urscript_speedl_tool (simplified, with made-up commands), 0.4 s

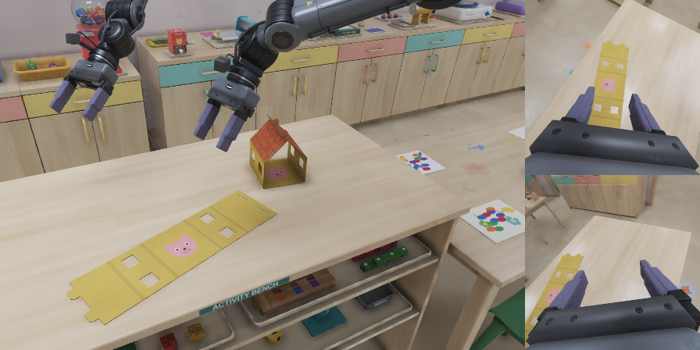R -422 400 874, -35 57 -74, -89 4 45, 94. L -92 401 756, -44 77 -46, -72 0 69, 62. Base. Camera 1419, 2 54 84, 100 -3 0

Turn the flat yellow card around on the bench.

right: speedl(in_tool([-0.035, 0.002, 0.026, 0.00, 0.00, 0.00]), a=5)
right: rq_move(0)
left: speedl(in_tool([-0.026, 0.003, 0.033, 0.00, 0.00, 0.00]), a=5)
left: rq_move(87)
set_base([0.000, 0.000, 0.000])
